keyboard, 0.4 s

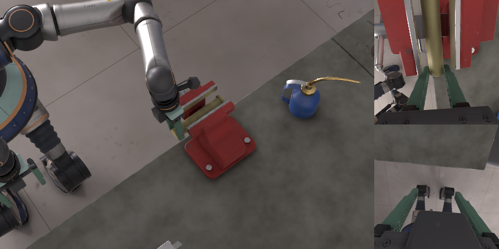R -417 1233 444, 0 100 0, -80 0 -60, 80. L -68 1348 651, 12 99 -10, 60 -15 -79, 30. Camera 2232, -3 90 45, 100 3 0

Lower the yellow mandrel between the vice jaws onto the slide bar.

L> f2 w1 z40
